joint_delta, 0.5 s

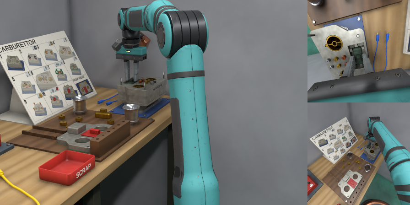R joints 17 10 87 0 83 41, 736 -202 107, 0 0 -100, 84 54 0, 24. Camera -736 673 539, 80 -53 -30, -55 -83 0

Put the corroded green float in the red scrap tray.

R500501499501502499494
